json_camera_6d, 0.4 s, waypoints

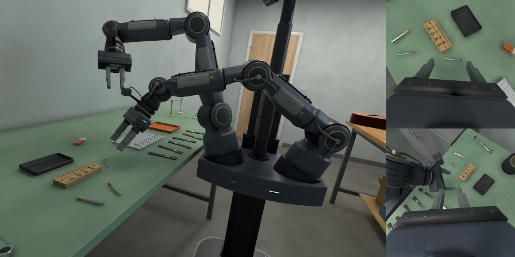R -266 -150 726, 14 94 -32, -93 1 -38, 31. L -246 44 692, -61 78 -10, -52 -30 80, 81. Camera 331, 11 -96 -26
{"right": {"position": [-0.266, -0.150, 0.726], "rotation": [0.352, -0.348, -0.869, -0.926, 0.007, -0.378], "gripper": 0.031}, "left": {"position": [-0.246, 0.044, 0.692], "rotation": [-0.600, -0.545, -0.586, -0.515, -0.297, 0.804], "gripper": 0.081}}

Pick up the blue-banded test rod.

{"right": {"position": [-0.273, -0.154, 0.736], "rotation": [0.402, -0.410, -0.819, -0.896, 0.008, -0.444], "gripper": 0.031}, "left": {"position": [-0.274, 0.067, 0.703], "rotation": [-0.598, -0.581, -0.551, -0.486, -0.284, 0.827], "gripper": 0.078}}
